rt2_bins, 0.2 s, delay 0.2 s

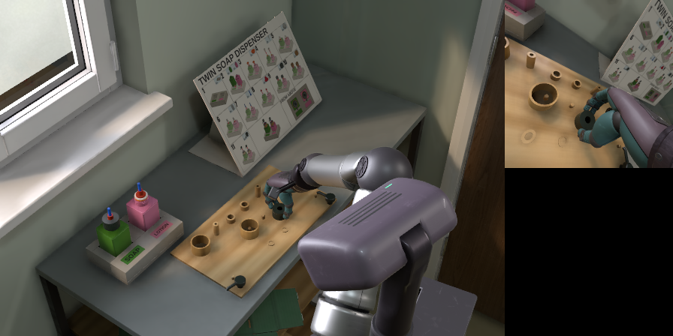R 384 -484 31, 0 0 -100, 89 -45 0, 35, tips 15 20 125, 23 71 125, 6 70 125, -10 40 66, -21 39 60. Base. Camera -155 716 1354, 34 -66 -67, -89 -45 -1

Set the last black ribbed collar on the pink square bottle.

0 128 128 128 128 128 128 206 129 135 127 128 128 128 128 124 127 128 128 125 129 129 126 128 128 128
